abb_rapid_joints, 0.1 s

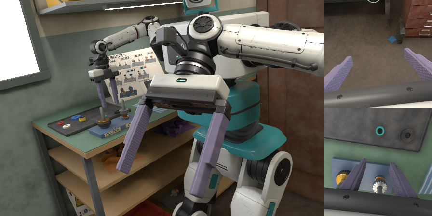R joints 63 124 -69 126 -79 79 -93, 211 -508 95, 0 1 -100, -99 -11 0, 57. L joints 83 67 -68 131 -127 93 -106, 511 319 210, 69 20 -69, 29 -96 0, 128. Torso joints 323. Base. Camera 687 615 429, -53 -78 -31, -79 59 -14
T_ROB_R: MoveAbsJ [62.7,123.5,-69.3,125.7,-79.0,79.5,-92.6], vmax, fine, tool0;
T_ROB_R: g_MoveTo 56.6;
T_ROB_L: MoveAbsJ [83.1,67.1,-68.3,130.8,-127.2,92.6,-105.8], vmax, fine, tool0;
T_ROB_L: g_MoveTo 128.0;
Set_torso [323.1];
Set_base [0.0,0.0,0.0];

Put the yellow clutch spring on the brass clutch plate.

T_ROB_R: MoveAbsJ [62.9,118.5,-69.5,117.9,-80.6,80.8,-95.4], vmax, fine, tool0;
T_ROB_R: g_MoveTo 53.6;
T_ROB_L: MoveAbsJ [83.1,67.1,-68.3,130.8,-127.3,92.6,-105.8], vmax, fine, tool0;
